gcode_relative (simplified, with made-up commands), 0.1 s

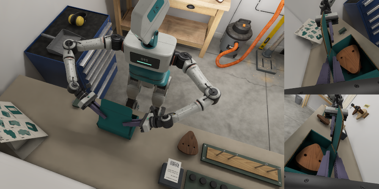R 543 -113 145, 25 88 -41, 88 -3 47, 14. L 547 23 147, 19 -89 -41, -88 3 -48, 8. Base. Camera 908 228 1151, -50 -15 -85, -33 94 3

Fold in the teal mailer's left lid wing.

T1 G91 G1 X-5.9 Y0.4 Z-4.8 A-0.2 B-4.9 C0.0 S13.1
T2 G91 G1 X-5.4 Y-0.4 Z-4.8 A0.0 B-4.7 C0.1 S0.0
